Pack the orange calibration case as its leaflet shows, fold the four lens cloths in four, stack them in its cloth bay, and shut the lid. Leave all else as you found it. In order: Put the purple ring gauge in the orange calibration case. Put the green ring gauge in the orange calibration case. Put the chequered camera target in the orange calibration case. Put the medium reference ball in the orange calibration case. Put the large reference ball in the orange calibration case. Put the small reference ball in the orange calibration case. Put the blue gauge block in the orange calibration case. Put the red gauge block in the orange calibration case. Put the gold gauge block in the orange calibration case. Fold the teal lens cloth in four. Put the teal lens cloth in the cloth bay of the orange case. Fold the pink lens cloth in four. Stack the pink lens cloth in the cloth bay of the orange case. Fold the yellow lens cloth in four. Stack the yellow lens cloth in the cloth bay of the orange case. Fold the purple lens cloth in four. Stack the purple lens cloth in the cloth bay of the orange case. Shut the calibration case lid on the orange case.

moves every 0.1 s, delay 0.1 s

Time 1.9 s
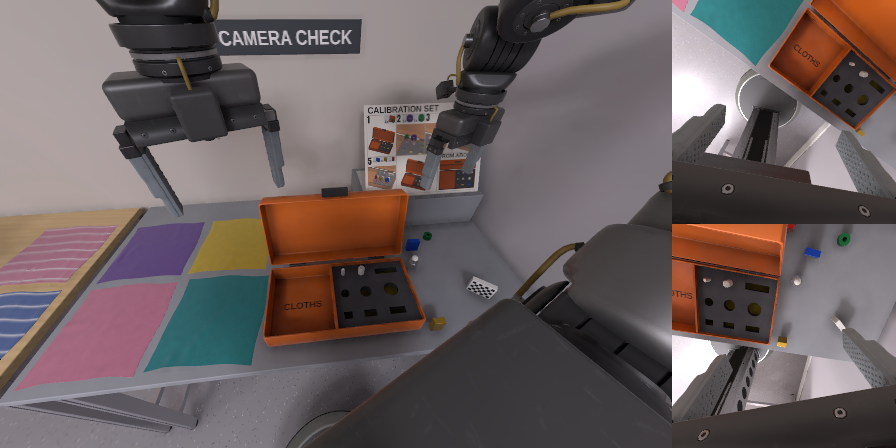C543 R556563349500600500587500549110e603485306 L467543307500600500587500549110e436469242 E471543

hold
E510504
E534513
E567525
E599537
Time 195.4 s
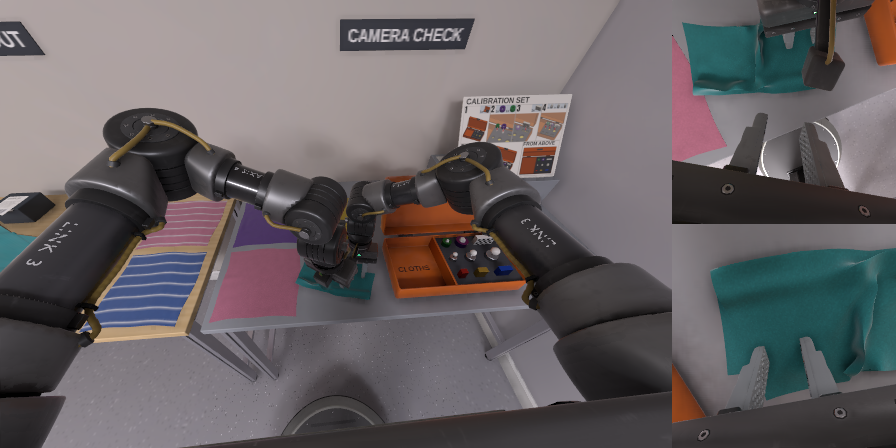C546 R517665348498599483401500511033e561560335 L500632325511597520586501448033e437542323 E495546

R504501495500505500500
R504500496500506500500
R503501496500505500500
R503501496500505500500
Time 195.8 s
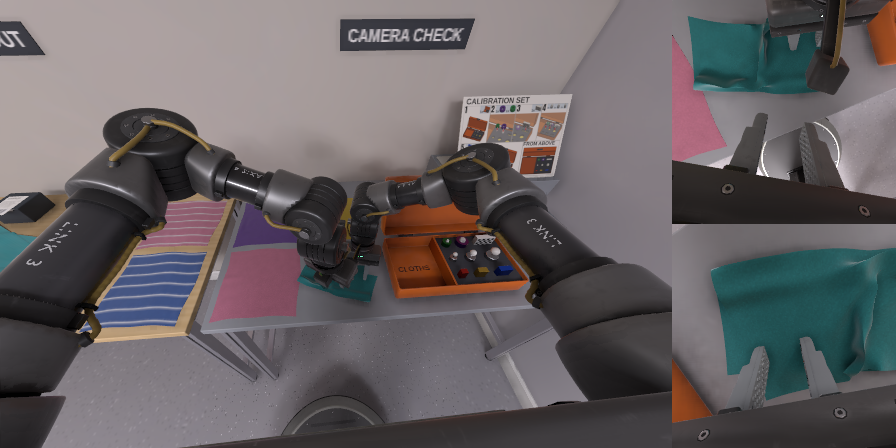C546 R518665347497599483402500518033e565560335 L500632325511597520586501448033e438542323 E495546

R502501496500504500500
hold
R500500499
hold
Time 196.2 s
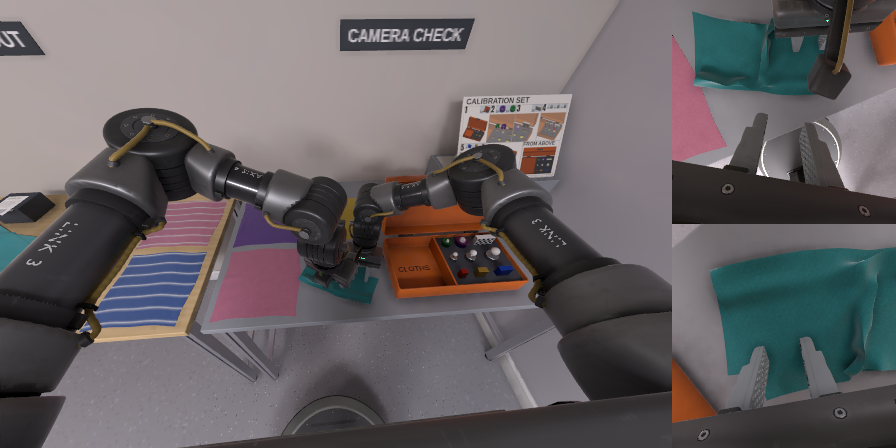C546 R519665345496599484403500524033e567561334 L500632325511597520586501448033e438542323 E495546

hold
R500495500 L500503503
R499488501 L500506507
R497481502499502501500 L499511512501501501500
R496478503499504502500 L498514515
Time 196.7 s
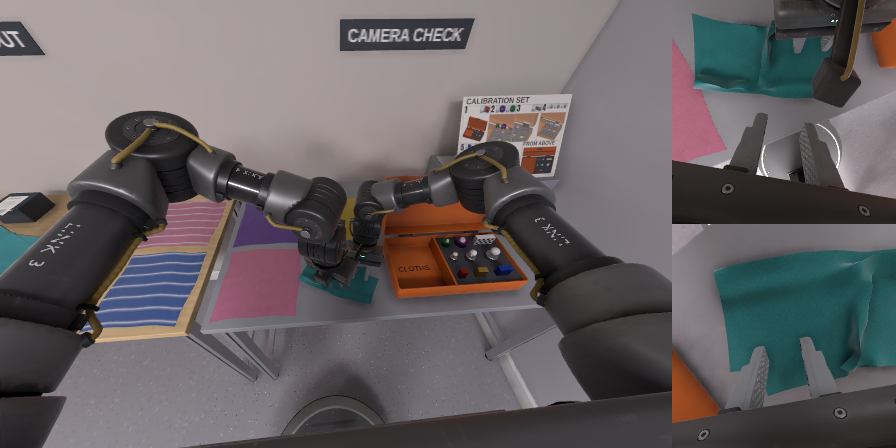C546 R519662346496599483403500524033e567559334 L500634327511597520586501448033e437543323 E495546

R495479505499507502500 L498516517502502501500
R493482507499510503500 L499515518
R491485510498511503500 L500515517502501501500
R490487512498511504500 L499515517502501501500
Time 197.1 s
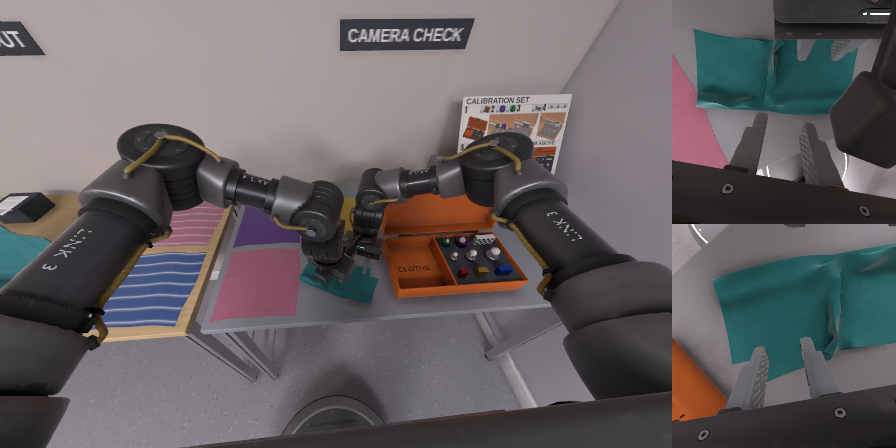C546 R517655348491598483406497534033e570555335 L499640333510597521585503447033e437547324 E495546

R488489515498511503500 L499515517502501501500
R488491516498511503500 L498515518502501501500
R487493517498510503500 L498514516502501501500
R488495516499509503500 L499513515
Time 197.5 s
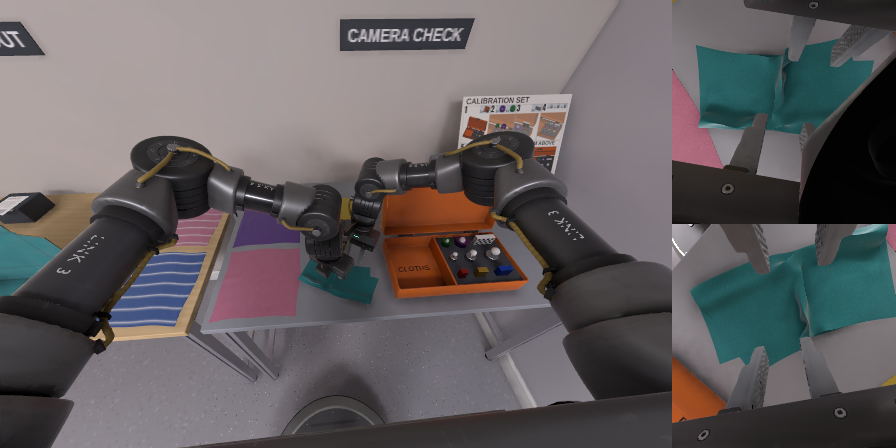C546 R512650353484597482412495547033e569555335 L499646340509597524584506446033e438552324 E495546

R489497514499507503500 L500510511501501500500
R492499510499505502500 L500507507
R496500505 L500503503
R499500501500501500500 L500501501
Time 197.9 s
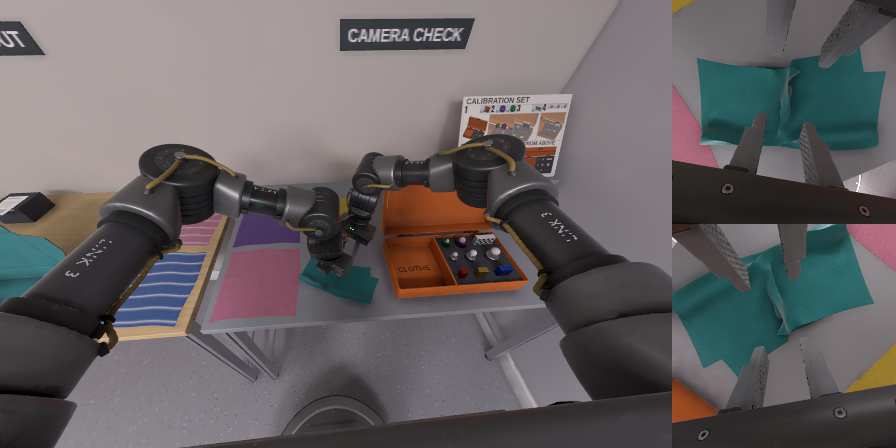C546 R508650358480596482417493555033e566556335 L499649344509597525583506445033e438555324 E495546

hold
hold
R500500500
B500500505
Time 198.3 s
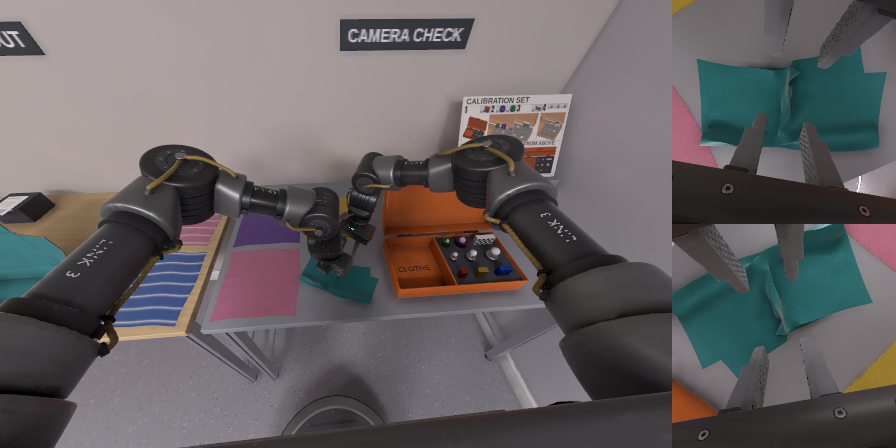C546 R508650359480596482417493555033e566556335 L499649344509596525583506445033e438555324 E495546

B500500519
R499500500 L498500500 B500500538
R497500500 B500500552
B500500557
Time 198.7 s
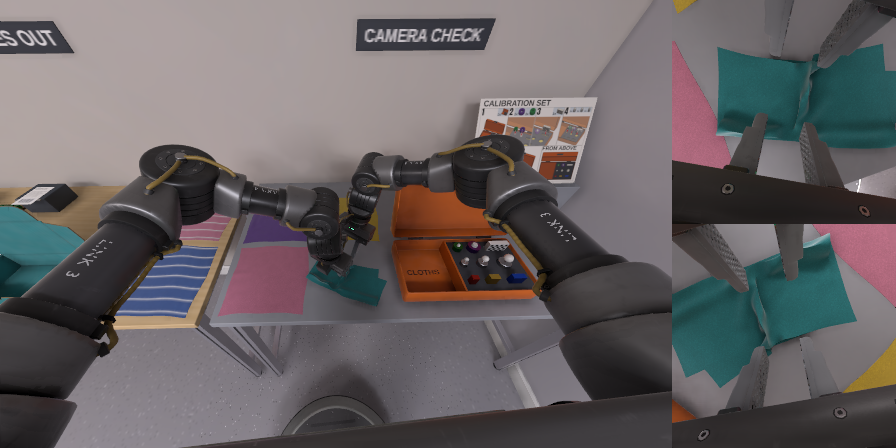C546 R508650359479596482417493555033e567556333 L498649344509597525583507445033e439555325 E495546

R497499499 B500500554
B500500542
B500500523
R504500500
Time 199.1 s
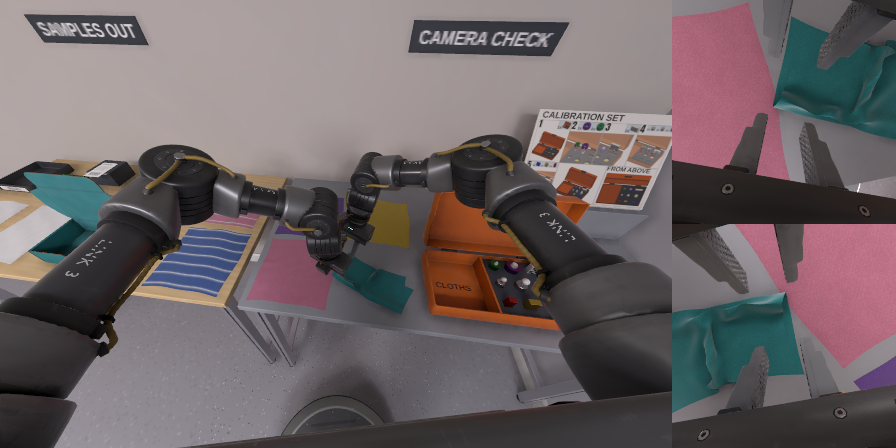C546 R508649359480596482417493555033e567556334 L499650344509596525583506445033e440555324 E495546

L503500500
hold
R500500500
hold
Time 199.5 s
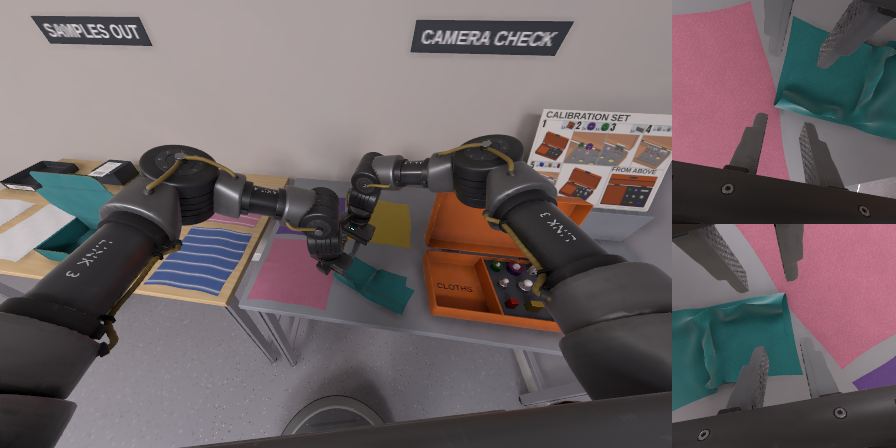C546 R508650359480596482417493555033e565556335 L498650344509596525583506445033e438555324 E495546

hold
hold
hold
R501501502 L502501502
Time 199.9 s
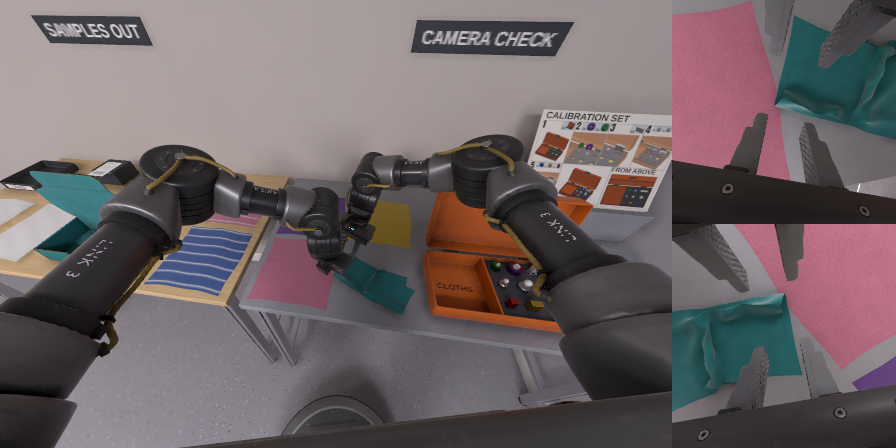C546 R508649359480596482417493555033e566556335 L499650344509596525583506445033e438555324 E495546

R502503505499500499500 L503503505501500501500
R504506509498500497500 L504505509
R505509511498500496500 L506507511501500502500
R506511512498500496500 L506509512501500502500
